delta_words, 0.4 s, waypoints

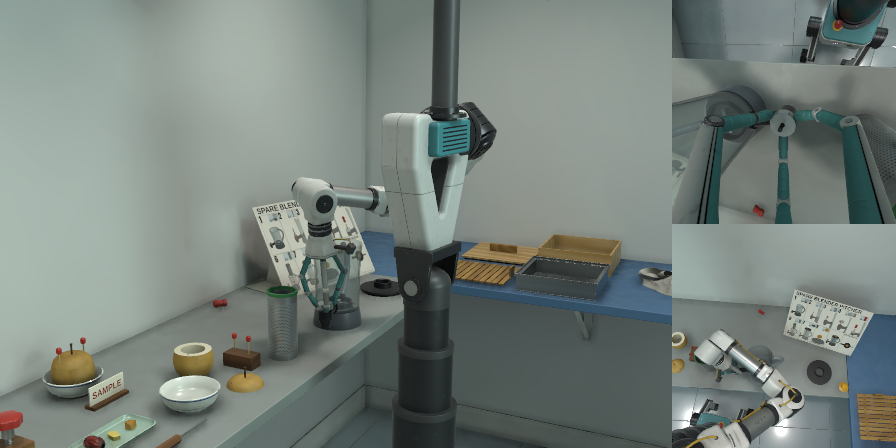R -28 623 1917, 6 98 19, -81 15 -57, 35, tips 0 -24 200, 20 12 198, -22 11 200. Base. Camera 716, 0 21 98, 100 0 0

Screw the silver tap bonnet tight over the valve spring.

R away 1 ccw 23 tipright 4 open 3t500498500i502501500m499501500 B500500500
